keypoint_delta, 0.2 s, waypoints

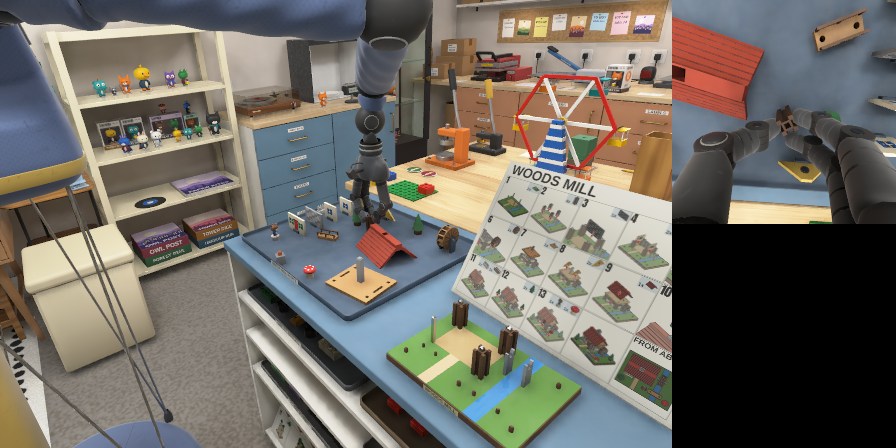R 70 488 1076, 0 100 0, -62 0 79, 8, tips 0 -16 176, 15 19 179, -15 12 176. Camera 544, -3 43 90, 100 7 0

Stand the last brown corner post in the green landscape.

R500488500495500506505500493t500506498i500491497m500500500
